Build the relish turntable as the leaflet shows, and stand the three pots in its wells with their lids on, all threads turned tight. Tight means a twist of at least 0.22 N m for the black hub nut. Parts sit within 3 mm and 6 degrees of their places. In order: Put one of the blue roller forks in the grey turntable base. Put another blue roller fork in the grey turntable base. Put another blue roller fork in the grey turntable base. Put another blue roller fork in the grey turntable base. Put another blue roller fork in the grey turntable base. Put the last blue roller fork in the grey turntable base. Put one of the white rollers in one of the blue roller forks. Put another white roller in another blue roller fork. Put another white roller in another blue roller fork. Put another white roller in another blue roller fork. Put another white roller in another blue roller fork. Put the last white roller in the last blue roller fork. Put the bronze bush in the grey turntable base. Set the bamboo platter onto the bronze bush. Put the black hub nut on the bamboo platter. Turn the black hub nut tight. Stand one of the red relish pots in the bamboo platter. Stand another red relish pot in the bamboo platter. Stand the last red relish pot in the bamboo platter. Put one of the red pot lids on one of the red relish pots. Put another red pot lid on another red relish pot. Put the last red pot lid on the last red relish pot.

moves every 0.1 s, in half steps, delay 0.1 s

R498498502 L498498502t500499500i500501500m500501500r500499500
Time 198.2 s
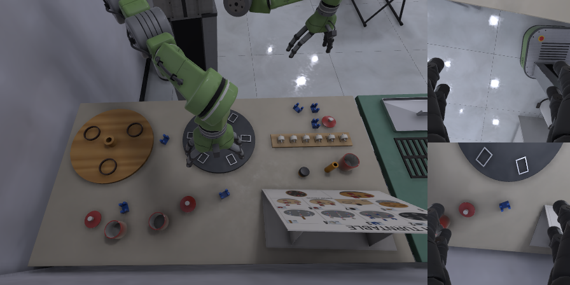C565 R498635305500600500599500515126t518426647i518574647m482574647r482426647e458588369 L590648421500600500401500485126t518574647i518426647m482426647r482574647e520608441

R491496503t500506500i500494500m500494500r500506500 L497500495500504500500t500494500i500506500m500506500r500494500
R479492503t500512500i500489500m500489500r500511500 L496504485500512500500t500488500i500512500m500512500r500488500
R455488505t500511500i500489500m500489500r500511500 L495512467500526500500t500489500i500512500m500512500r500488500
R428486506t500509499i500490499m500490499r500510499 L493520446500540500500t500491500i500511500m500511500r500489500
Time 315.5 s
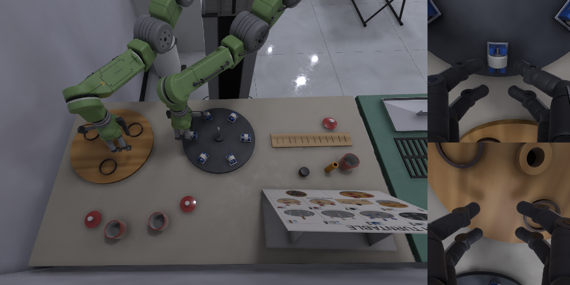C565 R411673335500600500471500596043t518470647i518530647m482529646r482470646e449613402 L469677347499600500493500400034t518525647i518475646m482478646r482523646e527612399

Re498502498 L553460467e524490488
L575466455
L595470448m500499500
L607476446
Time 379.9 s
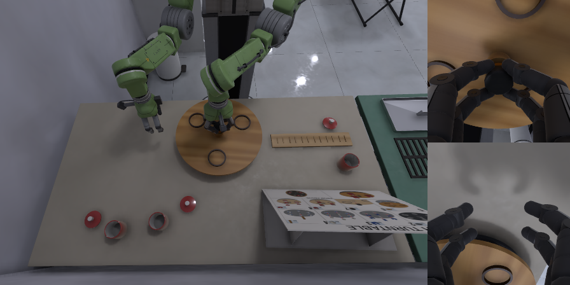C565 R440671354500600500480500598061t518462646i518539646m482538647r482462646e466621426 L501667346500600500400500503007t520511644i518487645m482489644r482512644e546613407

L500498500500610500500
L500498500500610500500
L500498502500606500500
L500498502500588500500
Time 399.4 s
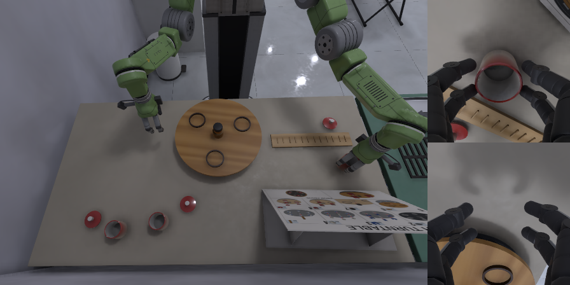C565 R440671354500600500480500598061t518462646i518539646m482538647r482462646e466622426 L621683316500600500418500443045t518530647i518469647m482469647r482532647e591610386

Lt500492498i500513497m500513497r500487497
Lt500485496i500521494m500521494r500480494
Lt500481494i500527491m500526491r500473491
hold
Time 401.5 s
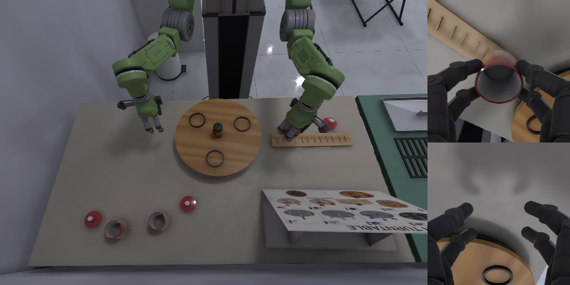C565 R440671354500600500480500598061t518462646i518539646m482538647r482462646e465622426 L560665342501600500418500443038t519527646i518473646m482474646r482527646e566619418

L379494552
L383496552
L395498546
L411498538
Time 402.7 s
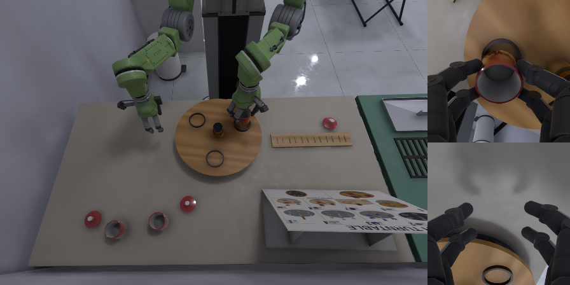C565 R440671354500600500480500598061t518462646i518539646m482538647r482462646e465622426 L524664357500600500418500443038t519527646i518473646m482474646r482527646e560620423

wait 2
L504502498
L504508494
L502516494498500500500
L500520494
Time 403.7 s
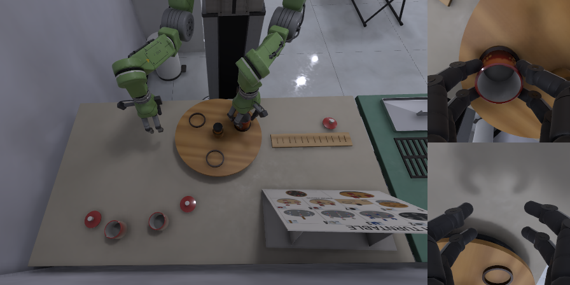C565 R440671354500600500480500598061t518462646i518539646m482538647r482462646e465622426 L524669355500600500418500443038t519527646i518473646m482474646r482527646e560623422

L500506502
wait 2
Lt499487496i501519494m501518494r501481494
L502500502t500496499i500507499m500506499r500493499
Lt500501500i500499500m500499500r500501500
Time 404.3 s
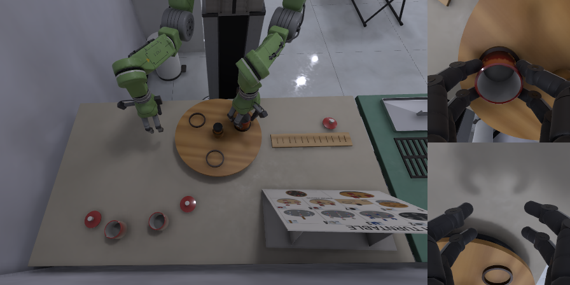C565 R440671354500600500480500598061t518462646i518539646m482538647r482462646e465622426 L524670355500600499418500443039t519528646i518472646m482473646r482528646e560623422

Lt500501500i500499500m500499500r500501500
Lt500502500i500499500m500499500r500501500
L500498502t500502500i500498500m500498500r500502500
L500478502t500506500i500494500m500494500r500506500
L502458502t500499501i500499501m500498501r500501501
L512452502t500493501i500499501m500499501r500501501
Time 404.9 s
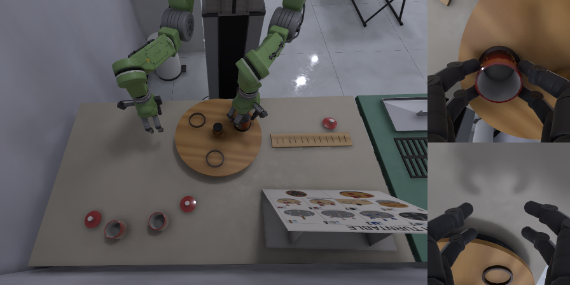C565 R440671354500600500480500598061t518462646i518539646m482538647r482462646e465622426 L524667355500600499418500443049t519533646i518468646m482468646r482532646e560621422

L526460501t500498500i500504500m500504500r500496500
L550470499t500491497i500517496m500517496r500483496
L574478497t500496500i500505500m500504500r500495500
L596484496i500504501m500503501r500496501
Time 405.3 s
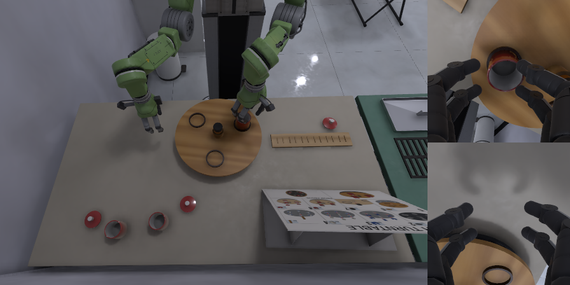C565 R440671354500600500480500598061t518462646i518539646m482538647r482462646e465622426 L532659355500600499418499443032t519525645i518477645m482477645r482524645e562618424

L612488494500498498500t500501501i500498501r500502501
L618494494t500494498i500511497m500511497r500489497
L620498494t500498500i500502500m500502500r500498500
L620502494t500496499i500506499m500506499r500494499
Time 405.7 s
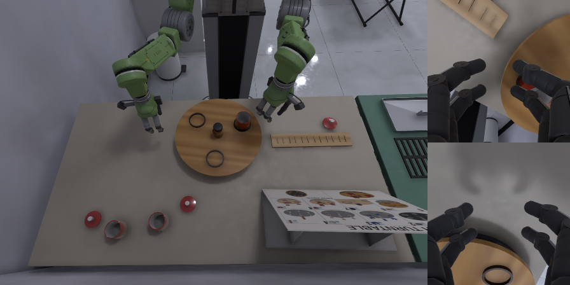C565 R440671354500600500480500598061t518462646i518539646m482538647r482462646e465622426 L554657353500600499418499442024t519521645i518481645m482480645r482520645e567616427

L618504494500498498500t500502502i500496502m500497502r500503502
L618506492t500501501i500497501
L620508492500498498500t500502501m500497501r500503501
L620508494
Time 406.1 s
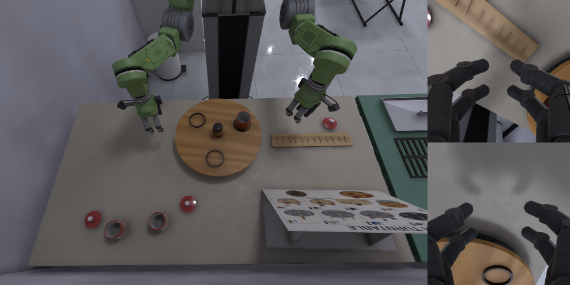C565 R440671354500600500480500598061t518462646i518539646m482538647r482462646e465622426 L579658352500600499419499442026t519522647i518479646m482479647r482521647e570615426

L618510494
L618512492
L616512492500498498500
L606512494
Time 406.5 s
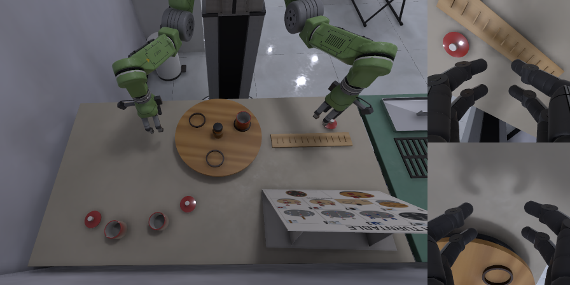C565 R440671354500600500480500598061t518462646i518539646m482538647r482462646e465622426 L603661350499600500419499441028t519522647i518478647m482478647r482522647e576614419

L588512496
L562512497500500498500
L538512499
L516506500
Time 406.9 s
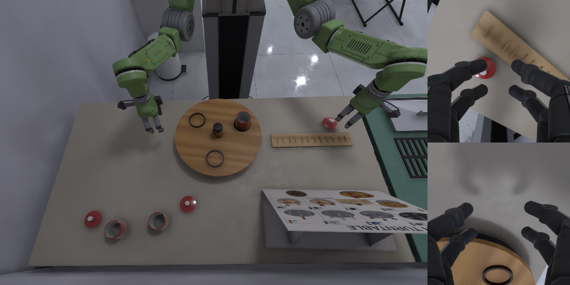C565 R440671354500600500480500598061t518462646i518539646m482538647r482462646e465622426 L619663349499600500420500440028t519522647i518478647m482478647r482522647e582614415

hold
L500498502
hold
B500499500
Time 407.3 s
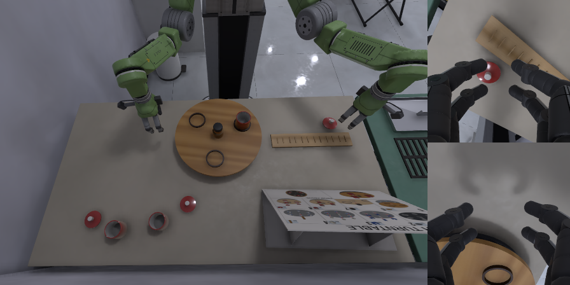C565 R440671354500600500480500598061t518462646i518539646m482538647r482462646e465622426 L621664349500600500420500440028t519522647i518478647m482478647r482522647e582614415

B501494504
B503484511
B506472521
L490496500 B509460529
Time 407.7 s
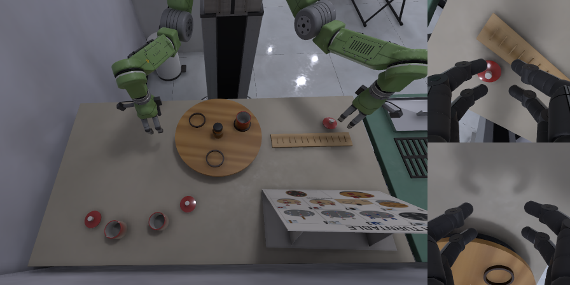C565 R438670351499600499477500597061t518462646i518539646m482538647r482462646e461622423 L619665351499600500421500438028t519522647i518478647m482478647r482522647e577614415

B512451536
B514444541
B515439545
B516437547
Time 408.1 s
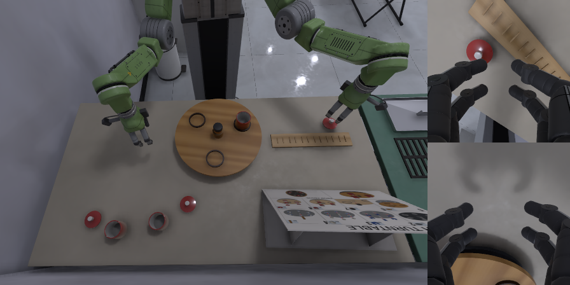C565 R427671336500600499467500594061t518462646i518539646m482538647r482462646e443622410 L607664357500600500429500430028t519522647i518478647m482478647r482522647e559614416

B516438546
B515441544
B514445541
B512452536
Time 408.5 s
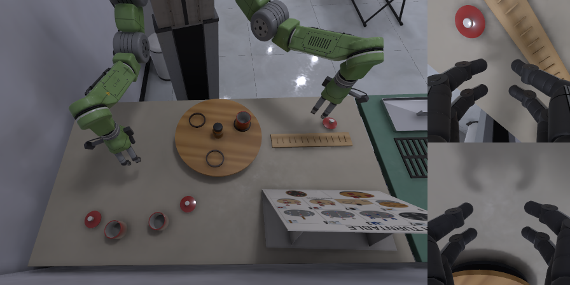C565 R419671318500600500455500589061t518462646i518539646m482538647r482462646e425622394 L594664362500600500439500421028t519522647i518478647m482478647r482522647e540614415

B510460529
B506471521
B504483513
hold
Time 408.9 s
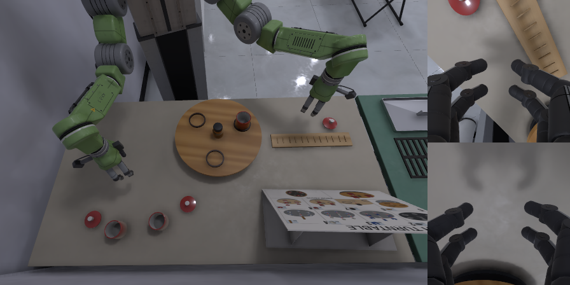C565 R415671308500600500449500586061t518462646i518539646m482538647r482462646e416622385 L587664363501600500444501417028t519522647i518478647m482478647r482522647e530614413

hold
hold
hold
hold
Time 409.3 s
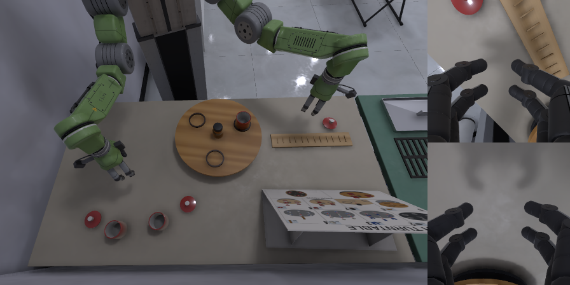C565 R417670309500600499449500586061t518462646i518539646m482538647r482462646e416622385 L589664364500600500444500417028t519522647i518478647m482478647r482522647e530614413

hold
R496496488
R497492473
R498488448
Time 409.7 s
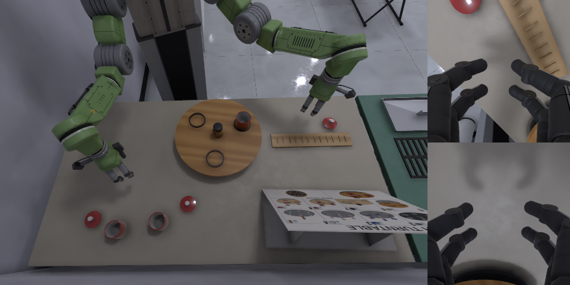C565 R416670306500600500449500586061t518462646i518539646m482538647r482462646e416622382 L588664364500600500444500417028t519522647i518478647m482478647r482522647e530614413

R496488426
R493488399
R489492381
R488498374
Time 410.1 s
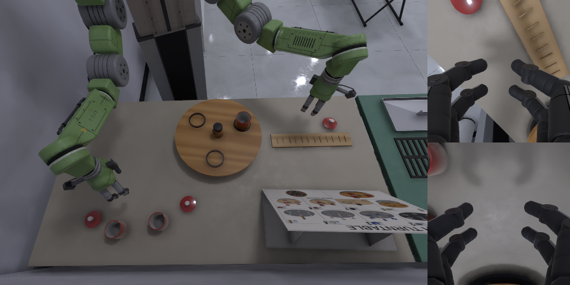C565 R415668286500600500449500586061t518462646i518539646m482538647r482462646e416618362 L588664364500600500444500417028t519522647i518478647m482478647r482522647e530614413

R489502376498500499500
R492510390
R494516408498500499500
R495522438
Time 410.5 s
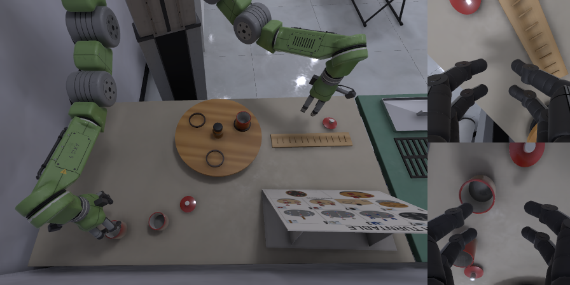C565 R413671263500600502449499586061t518462646i518539646m482538647r482462646e415608340 L588664364500600500444500417028t519522647i518478647m482478647r482522647e529614413

R497520463
R499514485
R500504496
hold
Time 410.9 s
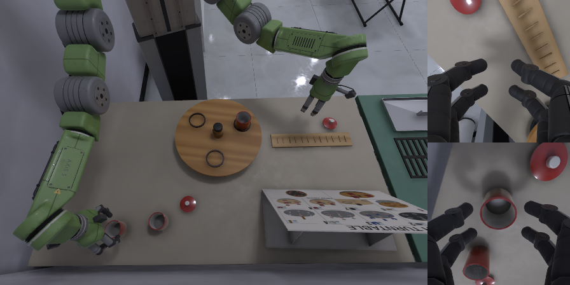C565 R413674258500600501449499586061t518462646i518539646m482538647r482462646e415605334 L588664364500600500444500417028t519522647i518478647m482478647r482522647e529614413

hold
hold
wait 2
R501498503
hold
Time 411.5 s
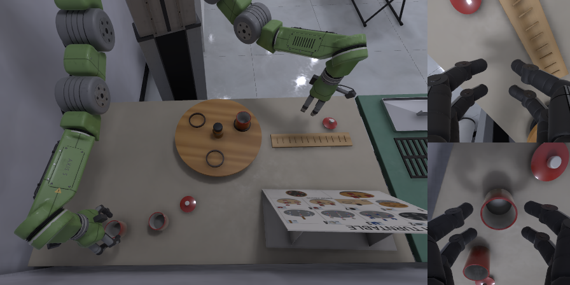C565 R413674258500600500449500586061t518462646i518539646m482538647r482462646e415605335 L588664364500600500444500417028t519522647i518478647m482478647r482522647e529614413

hold
hold
R500512504
R502528505
R504536506
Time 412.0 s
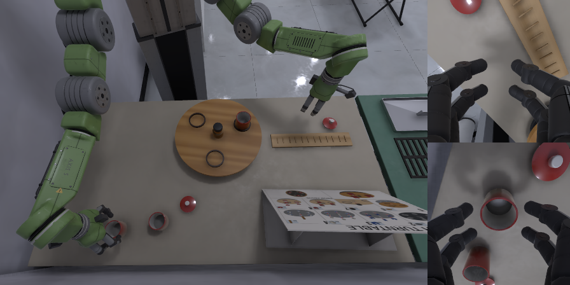C565 R413677258500600500449500586061t518462646i518539646m482538647r482462646e415606335 L588664364500600500444500417028t519522647i518478647m482478647r482522647e529614413

R503532503
R499526504
R499518502t500503500i500497500m500497500r500503500
R499510502t500508500i500492500m500492500r500508500
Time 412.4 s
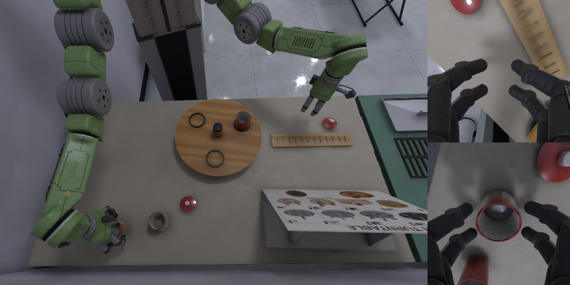C565 R413683258500600500449500586060t518462646i518538646m482538647r482463646e415607334 L588664364500600500444500417028t519522647i518478647m482478647r482522647e529614413

Rt500512500i500488500m500488500r500512500
R499500502t500504500i500496500m500496500r500503500
Rt500505499i500492498m500491498r500508498
Rt500511497i500482495m500483495r500517495
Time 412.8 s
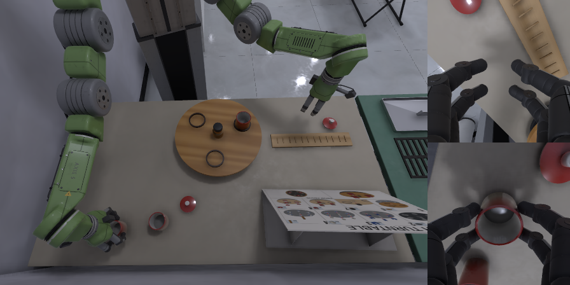C565 R414683258500600500449500586042t518471646i518529646m482528646r482471646e415607334 L588664364500600500444500417028t519522647i518478647m482478647r482522647e529614413

Rt500518494i500473491m500473491r500527491
Rt500518495m500476492
hold
R499494504i500476493
R499486504i500476492
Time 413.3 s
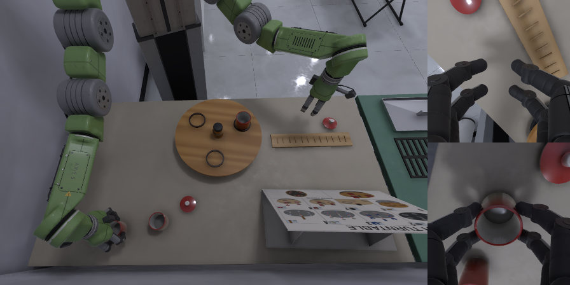C565 R414683258500600500449500586038t519473646i518527645m482526646r482473646e415607334 L588664364500600500444500417028t519522647i518478647m482478647r482522647e529614413

R500478504
R509468510
R523460517
R543456533
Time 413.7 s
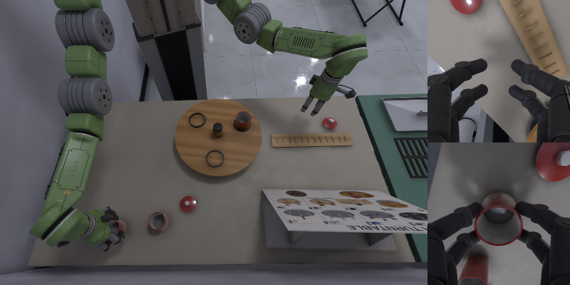C565 R415679259500600500449500586038t519473646i518528646m482526646r482473646e416608337 L588664364500600500444500417028t519522647i518478647m482478647r482522647e529614413

R565454548
R586456562500500500500
R599458571
R604466575
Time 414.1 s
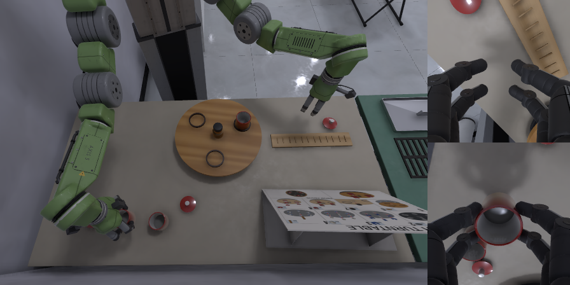C565 R429670269500600499449501586038t519473646i518528646m482526646r482473646e422613348 L588664364500600500444500417028t519522647i518478647m482478647r482522647e529614413

R606472576
R606480576
R604486575
R603490577
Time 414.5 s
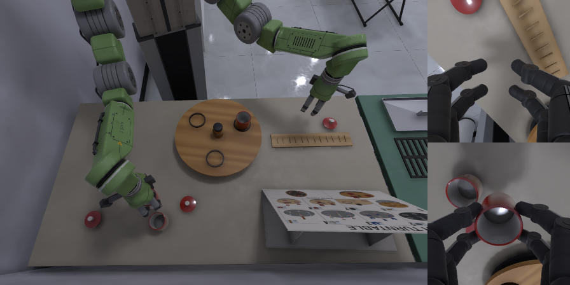C565 R451664284500600499449501586038t519473646i518528646m482526646r482473646e429616359 L588664364500600500444500417028t519522647i518478647m482478647r482522647e529614413

R603494577
R604496575
R604498575
R604500575
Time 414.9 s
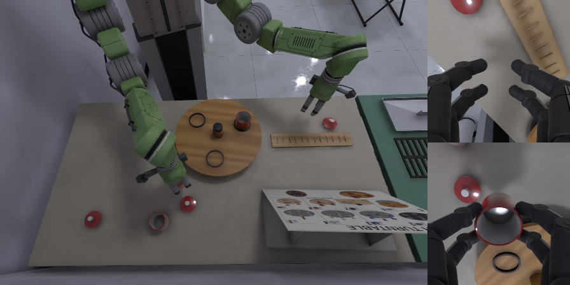C565 R472663300500600499449500586038t519473646i518528646m482526646r482473646e435618366 L588664364500600500444500417028t519522647i518478647m482478647r482522647e529614413

R600500574
R591500566
R575502556
R551502541
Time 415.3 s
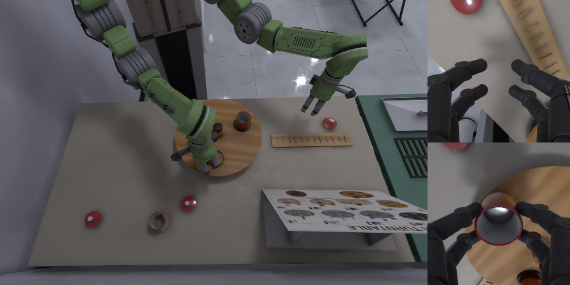C565 R492664314499600499449500586038t519473646i518528646m482526646r482473646e442618370 L588664364500600500444500417028t519522647i518478647m482478647r482522647e529614413

R529500524
R513500511
hold
R497498501
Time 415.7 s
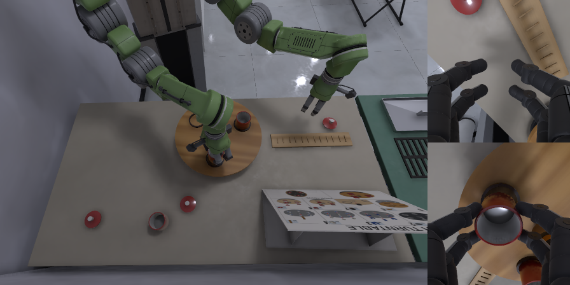C565 R499664319500600500449500586038t519473646i518528646m482526646r482473646e444618371 L588664364500600500444500417028t519522647i518478647m482478647r482522647e529614413

hold
hold
hold
R496498500
hold
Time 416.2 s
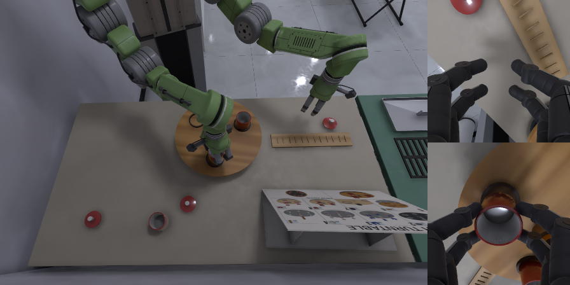C565 R499664318500600500449500586038t519473646i518528646m482526646r482473646e444618371 L588664364500600500444500417028t519522647i518478647m482478647r482522647e530614413

hold
hold
R495502502
R493506502
R492514504499500502500
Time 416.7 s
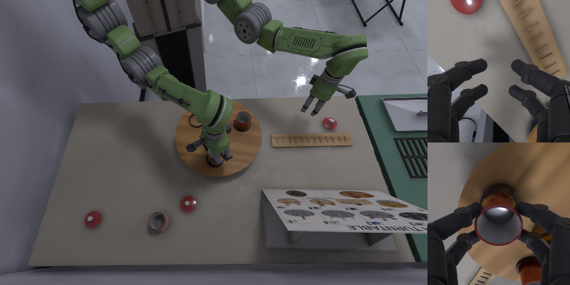C565 R498665318500600500449500586038t519473646i518528646m482526646r482473646e443619371 L588664364500600500444500417028t519522647i518478647m482478647r482522647e530614413

R492518504
R495516502
R497510501
R497508501
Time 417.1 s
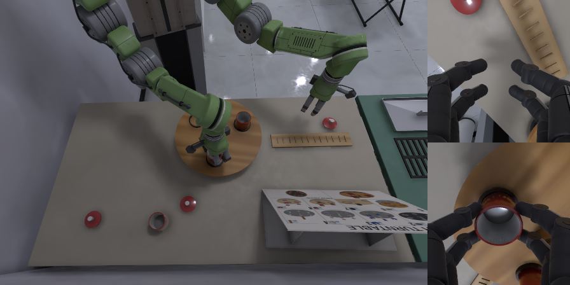C565 R497668319499600500449500586038t519473646i518528646m482526646r482473646e443620371 L588664364500600500444500417028t519522647i518478647m482478647r482522647e530614413

R497508501
R497504501498500499500
hold
R497500501t499517494i501476492m501477492r501524492
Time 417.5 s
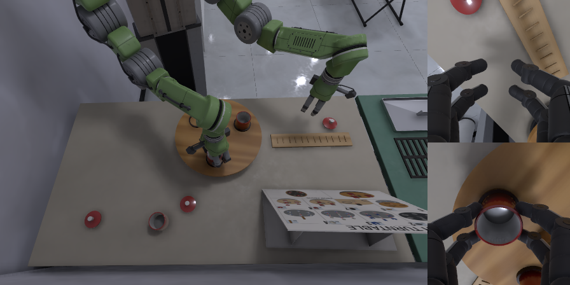C565 R497669319499600499449501586038t519473646i518528646m482526646r482473646e442620372 L588664364500600500444500417028t519522647i518478647m482478647r482522647e530614413

Ri501476492m501477492r501524492
Rt499513496i501481495m501482495r501518495
Rt500504499i500494499m500494499r500506499
R497498501t500499500i500501500m500501500r500499500
Rt500499500i500501500m500501500r500499500
Rt500499500i500501500m500501500r500499500
Rt500498500i500502500m500502500r500498500
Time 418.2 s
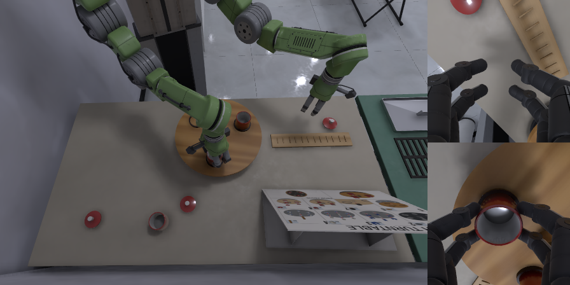C565 R497669318499600499449500586043t519471646i518530646m482528646r482471646e442620372 L588664364500600500444500417028t519522647i518478647m482478647r482522647e530614413

R497494501t500498500m500502500
R497476501t500491500i500509500m500509500r500491500
R497458501i500507500
R489454494t500494500
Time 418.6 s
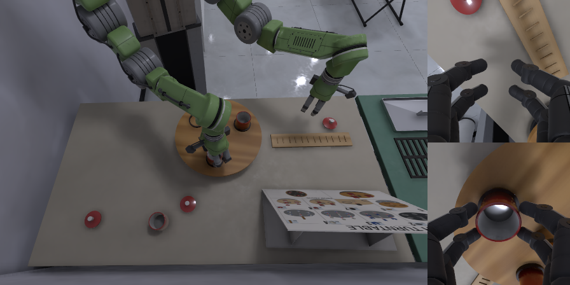C565 R497665319499600499449501586057t519464646i518536646m482535646r482465646e443619371 L588664364500600500444500417028t519522647i518478647m482478647r482522647e530614413

R481464482
R465476463
R449484447
R434492430
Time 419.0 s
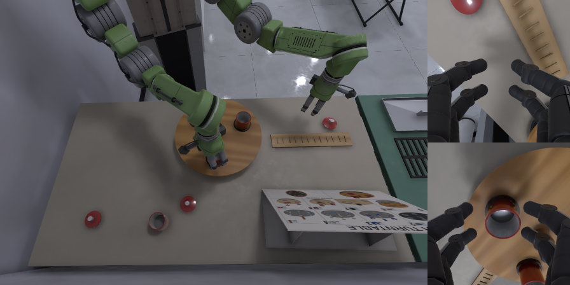C565 R491660312499600499449500586060t519462646i518538646m482537646r482462646e441616368 L588664364500600500444500417028t519522647i518478647m482478647r482522647e530614413

R424500418
R418506411500500500500
R418510411500500500500i500500501
R417514413
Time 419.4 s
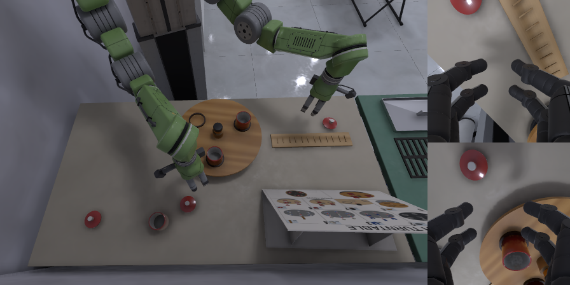C565 R475661294500600500449500586060t519462646i518538646m482537646r482462646e438614359 L588664364500600500444500417028t519522647i518478647m482478647r482522647e530614413

R417520413
R419524414
R421528415498500499500
R428532424
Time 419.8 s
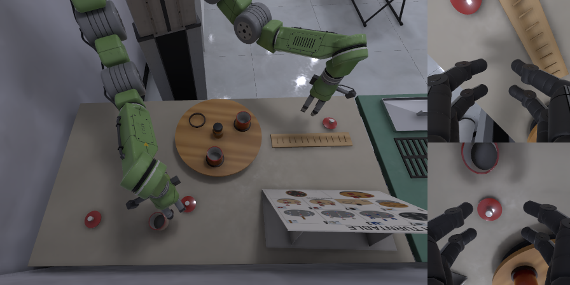C565 R459666276500600501449499586060t519462646i518538647m482538646r482462646e433611348 L588664364500600500444500417028t519522647i518478647m482478647r482522647e529614413

R440534437
R459532457
R476526474
R489516489
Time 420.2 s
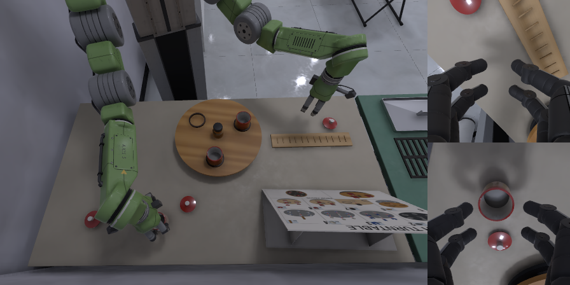C565 R449673265500600501449500586060t519462646i518538647m482538646r482462646e430609340 L588664364500600500444500417028t519522647i518478647m482478647r482522647e529614413

hold
hold
hold
R499498502500500500500
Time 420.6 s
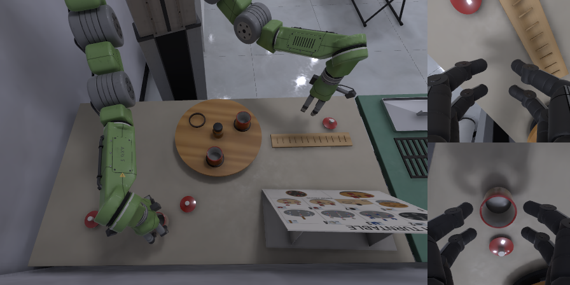C565 R449673265500600500449500586060t519462646i518538647m482538646r482462646e430609340 L588664364500600500444500417028t519522647i518478647m482478647r482522647e529614413

R499502502
R499516502
R499530502
R499534502
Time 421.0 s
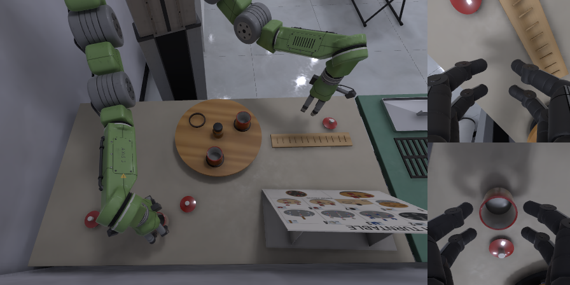C565 R449677265500600500449500586060t519462646i518538647m482538646r482462646e430609340 L588664364500600500444500417028t519522647i518478647m482478647r482522647e529614413

R499532504
R499526504
R499520502t500503501i500497500m500498501r500503501
Rt500508501i500491500m500492501r500508501
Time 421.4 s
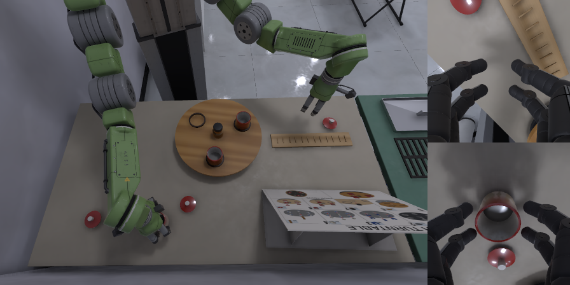C565 R449683265500600500449500586059t519462646i518537647m482537646r482462646e430610339 L588664364500600500444500417028t519522647i518478647m482478647r482522647e529614413

R499504502t500512500i500488499m500488500r500512500
Rt500502499i500497499m500497499r500503499
Rt500508498i500488497m500488497r500512497
Rt500515496i500479494m500480494r500520494
